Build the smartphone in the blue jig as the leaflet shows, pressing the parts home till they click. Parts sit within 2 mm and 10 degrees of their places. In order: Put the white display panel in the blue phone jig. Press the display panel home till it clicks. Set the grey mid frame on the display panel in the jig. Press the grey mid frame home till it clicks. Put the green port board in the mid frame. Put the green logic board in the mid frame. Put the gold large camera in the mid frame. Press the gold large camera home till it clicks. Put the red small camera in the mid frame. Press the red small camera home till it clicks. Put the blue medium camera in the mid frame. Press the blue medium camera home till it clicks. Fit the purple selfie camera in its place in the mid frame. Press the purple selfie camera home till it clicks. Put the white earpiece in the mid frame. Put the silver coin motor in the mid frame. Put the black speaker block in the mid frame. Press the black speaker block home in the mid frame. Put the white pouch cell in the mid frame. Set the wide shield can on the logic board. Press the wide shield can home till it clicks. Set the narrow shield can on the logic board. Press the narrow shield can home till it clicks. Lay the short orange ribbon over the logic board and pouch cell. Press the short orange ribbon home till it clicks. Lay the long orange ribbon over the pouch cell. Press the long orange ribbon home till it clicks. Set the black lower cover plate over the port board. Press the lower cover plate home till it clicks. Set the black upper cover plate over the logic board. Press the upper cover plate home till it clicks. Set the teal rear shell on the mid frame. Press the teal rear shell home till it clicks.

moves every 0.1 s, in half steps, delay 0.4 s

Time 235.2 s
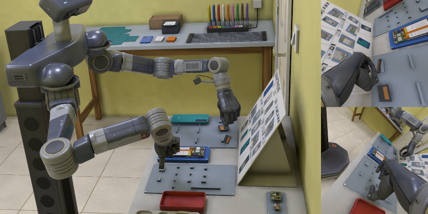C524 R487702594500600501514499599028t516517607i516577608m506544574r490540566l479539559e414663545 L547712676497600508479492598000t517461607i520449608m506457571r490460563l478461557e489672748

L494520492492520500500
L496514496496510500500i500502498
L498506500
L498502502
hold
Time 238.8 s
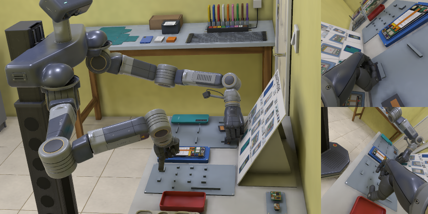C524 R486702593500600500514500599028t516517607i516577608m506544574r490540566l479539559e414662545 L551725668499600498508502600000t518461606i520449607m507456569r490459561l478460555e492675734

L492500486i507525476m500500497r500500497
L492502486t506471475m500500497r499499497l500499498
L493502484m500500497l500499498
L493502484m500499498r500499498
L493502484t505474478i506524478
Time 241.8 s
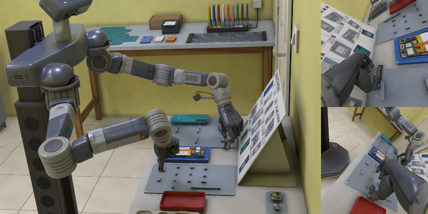C524 R487702593500600500514500599028t516517607i516577608m506544574r490540566l479539559e414662545 L548719659501600498462502593016t517475606i517431608m507457574r490459564l479461559e489677742

L498500502500466500500e500498504
L498500502500464500500
L498498502500464500500
L496498502500464500500
L496500502500464500500
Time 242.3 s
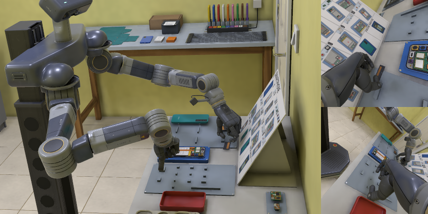C524 R487702593500600500514500599028t516517607i516577608m506544574r490540566l479539559e414662545 L548719659501600499434502575015t517474606i517432608m507457574r490460566l478460560e488678744

L498500502500464500500e504498488
L498498502500466500500
L498498502500468500500
L498504502500472500500
L498506502500480500500
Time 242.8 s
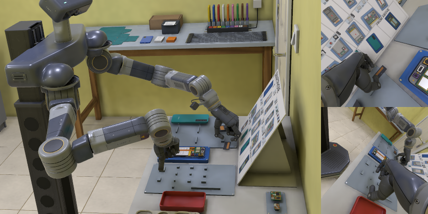C524 R487702593500600500514500599028t516517607i516577608m506544574r490540566l479539559e414662545 L548719659502600499413502548015t517474606i517432608m507457574r490460566l478460560e488678742

L498508502
L498508502
L498508502
L498506502
hold
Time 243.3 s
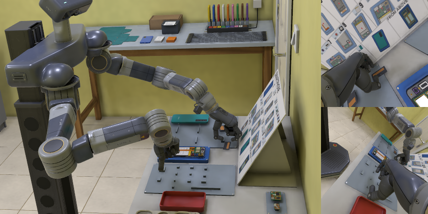C524 R487702593500600500514500599028t516517607i516577608m506544574r490540566l479539559e414662545 L548720659502600500404502529015t517474606i517432608m507457574r490460566l478460560e489679739

hold
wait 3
L498506502
L498514502500502500500
L498516502
L498512502498504498500
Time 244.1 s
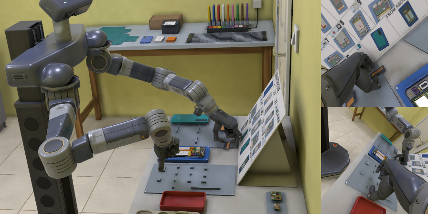C524 R487702593500600500514500599028t516517607i516577608m506544574r490540566l479539559e414662545 L547722659502600500404502529015t517474606i517432608m507457574r490460566l478460560e488680739

L496510502
L496506502
L498504502
Lt501497500i500504500
Lt501496500i500505500
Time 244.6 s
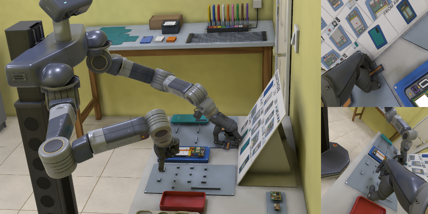C524 R487702593500600500514500599028t516517607i516577608m506544574r490540566l479539559e414662545 L547725659503600499405503531014t517474606i517432608m507457574r490460566l478460560e487682740

hold
L498504502t500497500i500505500
Lt500502500i500501500
Lt500501500i500502499m500500499r500500499l501500498
Li500501499m500500498r500500497
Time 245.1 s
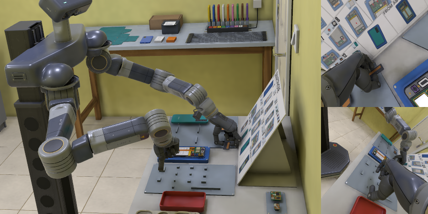C524 R486702593500600500514500599028t516517607i516577608m506544574r490540566l479539559e414662545 L547725659503600499405503531009t517471606i518436608m507457574r490460566l478460560e487682740

Lt500499500i500502500m500500497l500500497
hold
Lm500500498r500499498
hold
hold
L498498502
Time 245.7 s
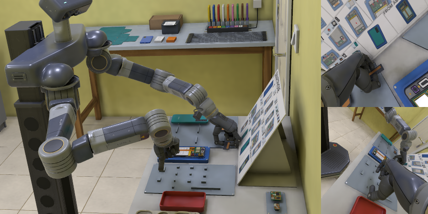C524 R486702593500600500514500599028t516517607i516577608m506544574r490540566l479539559e414662545 L547725659503600499405503531010t517472606i518437607m507457571r490460563l479460557e487682740

L498490502
L498476502e510482500
L494466502
L480466499500498500500
L464470495
L438480492500496500500
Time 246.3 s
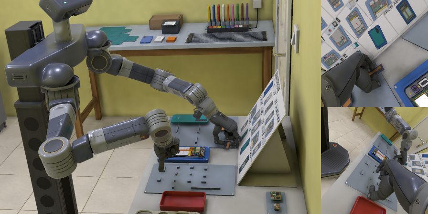C524 R487702593500600500514500599028t516517607i516577608m506544574r490540566l479539559e414662545 L547723659502600499405503531009t517471606i518437608m507457570r490459562l478460556e488681740

L416490487500494502500
L402496485500494502500e494512494
L397498482502494500500e496512488
L396500484502494500500e497516480
L397502482500494500500e497518474
